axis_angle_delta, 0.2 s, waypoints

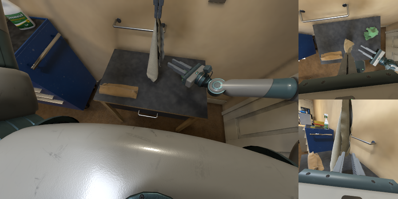R 565 -50 997, 60 78 -17, 80 -61 0, 26. L 580 46 1230, 9 0 -100, 1 -100 0, 2. Base. Camera 115 8 1471, 41 6 -91, 15 -99 0

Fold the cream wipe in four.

right position: -0.2 0.6 0.1; rotation: -0.09 0.00 -1.00 5.1
left rotation: 0.01 0.01 1.00 9.0; gripper: 0.3
base: 0.0 0.0 0.0
